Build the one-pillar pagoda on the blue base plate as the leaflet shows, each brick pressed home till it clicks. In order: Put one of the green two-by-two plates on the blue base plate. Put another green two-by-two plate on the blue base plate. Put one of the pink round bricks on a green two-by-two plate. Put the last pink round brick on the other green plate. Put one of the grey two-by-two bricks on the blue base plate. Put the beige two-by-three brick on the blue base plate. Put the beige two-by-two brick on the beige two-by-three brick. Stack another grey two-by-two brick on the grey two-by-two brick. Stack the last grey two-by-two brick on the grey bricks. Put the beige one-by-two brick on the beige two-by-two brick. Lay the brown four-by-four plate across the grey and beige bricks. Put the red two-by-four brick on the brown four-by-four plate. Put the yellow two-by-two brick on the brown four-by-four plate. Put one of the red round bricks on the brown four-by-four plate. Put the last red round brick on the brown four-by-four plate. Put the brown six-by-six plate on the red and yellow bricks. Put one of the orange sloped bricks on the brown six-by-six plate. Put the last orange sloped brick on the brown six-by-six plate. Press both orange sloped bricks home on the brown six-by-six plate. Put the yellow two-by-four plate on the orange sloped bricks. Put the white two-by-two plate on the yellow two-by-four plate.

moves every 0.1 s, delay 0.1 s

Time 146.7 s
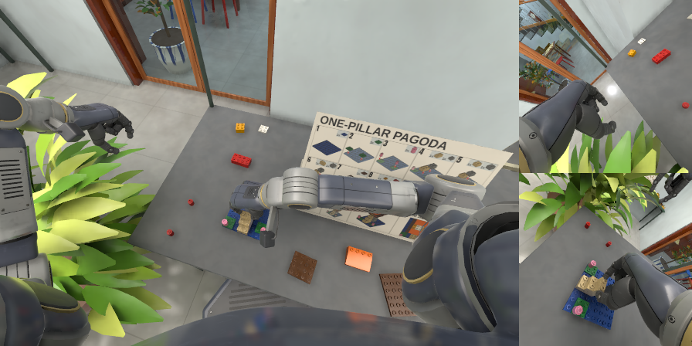C559 R494645301500600500407499536014t516527624i516567625m507545563r490543556l478541551e597602291 L415611337500600501459501409023t515480624i515427625m506456574r490460566l479461560e397608254

Lt500507501i500490501
Lt500519501i500480501
Lt500527500i500476500
Lt500525498i501478497
hold
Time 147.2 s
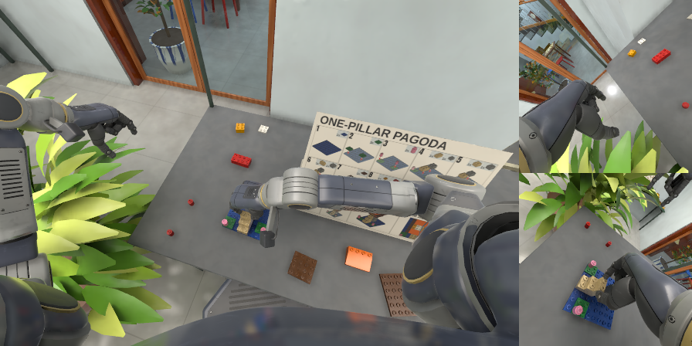C559 R494645301499600500407499536014t516527624i516567625m507545563r490543556l478541551e597602291 L415611337499600501459501409058t515503625i515403626m506456574r490460566l479461560e397608254

hold
Rt503523492
hold
hold
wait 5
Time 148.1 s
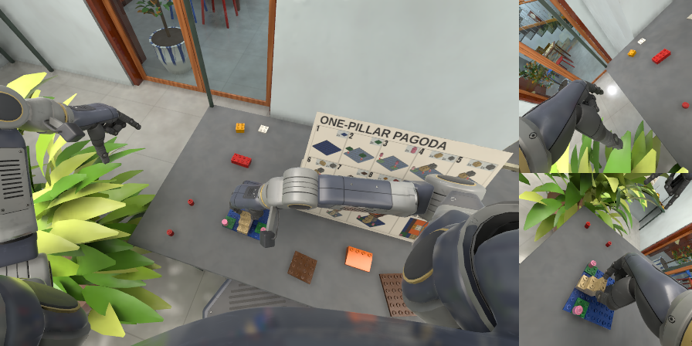C559 R494645301499600500407499536014t516527624i516567625m507545563r490543556l478541551e597602291 L415611337500600501459501409072t515512623i516394624m506456574r490460566l479461560e397608254

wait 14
R501501500t502512497i501487497 L513503492500504500500t500487502i499514502
R501500500t501500500i500499500 L527507484500510500500t500483500i499518498
Rt500499500i500502500 L540510476500515500500t500485498i500515496
R501498499t500498500i500503500 L549510471500519500500t500490492i501512486
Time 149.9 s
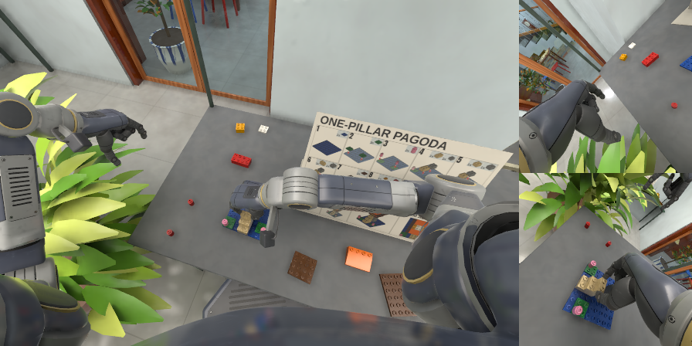C559 R494645301500600500407500536017t517525624i516568626m507545563r490543556l478541551e597602291 L422613332500600501450501413050t515498624i515411624m506456574r490460566l479461560e399611253

R501493499t500497500i500503500 L553511469500521500500t500494492i500504493e514514492
R501487501500501500500t499492500i500507500m500499503r500499502l500499502 L554512469499521500500t500498495i500503492e515513493
R503480512500506500500t499490500i499508500m500499506r500497503l501497503 L553514469499520500500t500496492e517513494
R508475527501512500500i499507500r500498506l500498505 L553515469499520500500t500494499i500505499l500500499e518514495
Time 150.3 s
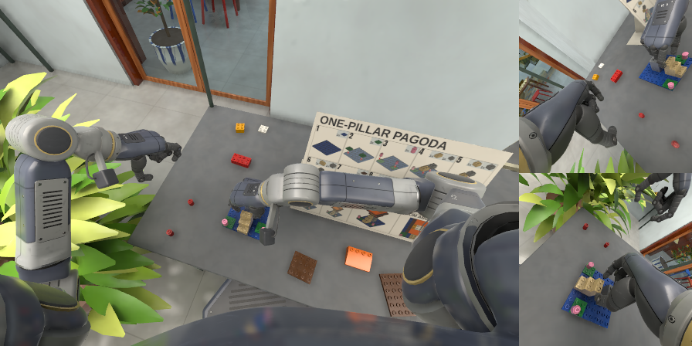C559 R494641302500600500408500538025t516520624i516574626m507545564r490542557l478541552e596601292 L445619319500600501426501433038t515491616i515418613m506456574r490460566l479461560e405617249

R512474541500519500500m500500506r500499504 L553515469500521499500t500498496i500501499l500501500e519513496
R515475552500524500500m500500505l500500503 L554515469500521499500t500499497
R516477556500526500500m500499505r500500502e496490512 L553516469499521500500
R516477557500526500500r500500502l501500502 L553516469499520500500i500499500
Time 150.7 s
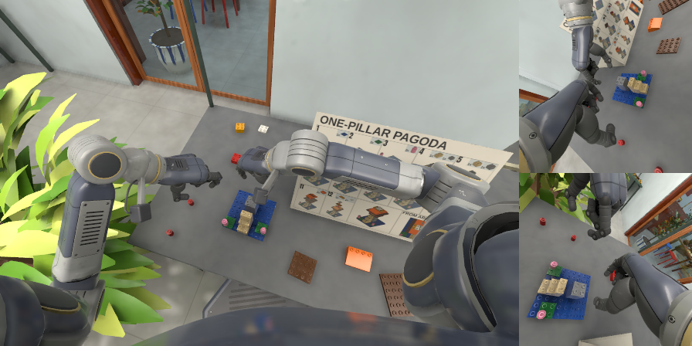C559 R499630322500600500423500564033t515514624i515579626m507544572r490541562l478539557e596599295 L468626306500600501409501459034t516487611i515420611m506456574r490460566l479461560e413623247

R516477557501526499500r500500502 L553517469500520500500l500499500
R517478556501526499500r500500502l501500502 L553518468500521500500
R516478556501526500500r500500502e489483519 L552520468500521500500
R516478555501525500500r500500502l500500501e487480520 L552522469500520499500
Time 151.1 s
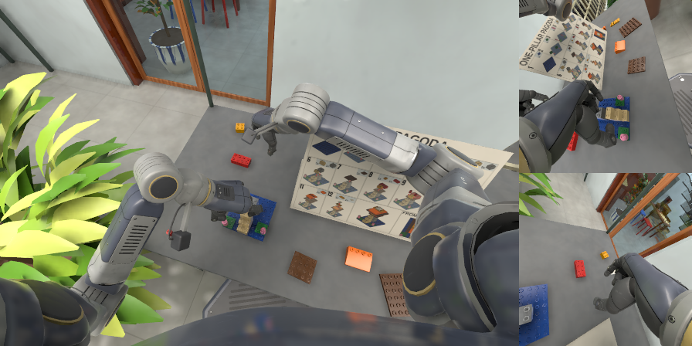C559 R507619350500600500458500591033t515514624i515579626m507543574r490541565l479539559e591591304 L494635291499600500400499493034t515486610i515420611m506456574r490460566l478461560e423627249

R513477546501521500500e487481518 L553527469500520499500
R509479533501515500500e489485514 L553530469500521500500
R505487517501508500500e493489509 L553529469500521500500
Re498496503 L551525471500519499500
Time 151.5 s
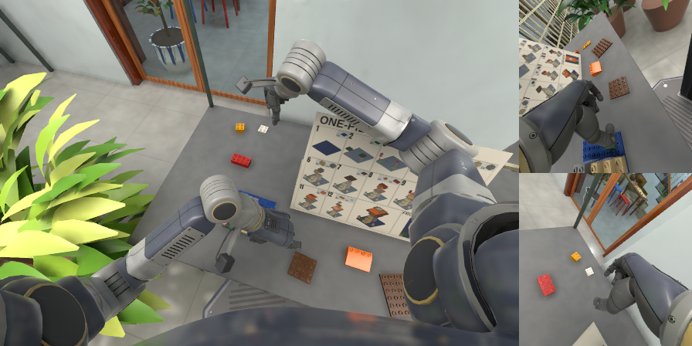C559 R512612365500600500480500598033t515514624i515580626m507543574r490541566l479539560e587585310 L515646278499600500402499521034t515486610i515420611m506456574r490460566l478461560e428627254

L543518476500516499500
L532511482500512499500
L518505491500506499500
hold
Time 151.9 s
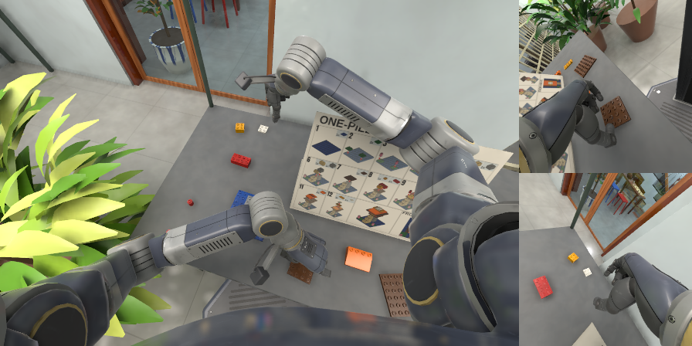C559 R512611365500600500481500598033t515514624i515580626m507543574r490541566l479539560e586584310 L531653268499600500409499542034t515486610i515420611m506456574r490460566l478461560e437625267

hold
R499499499 L499499500
hold
hold
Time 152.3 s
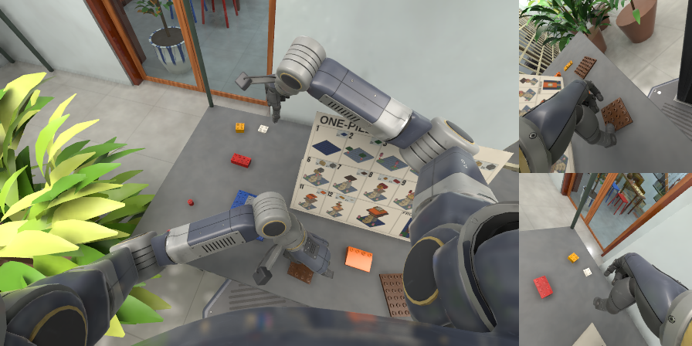C559 R512611365500600500481500598033t515514624i515580626m507543574r490541566l479539560e586584310 L532653269500600500409499542034t515486610i515420611m506456574r490460566l478461560e438625268

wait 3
L498500499
R499500499
hold
L499500500
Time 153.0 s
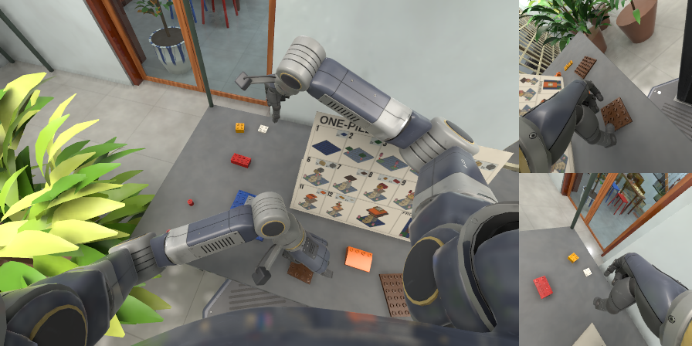C559 R512611365500600500481500598033t515514624i515580626m507543574r490541566l479539560e586584310 L531653269500600500409500542034t515486610i515420611m506456574r490460566l478461560e438625268

R499499499
L499501499
L499508499
L499515499
L499516499
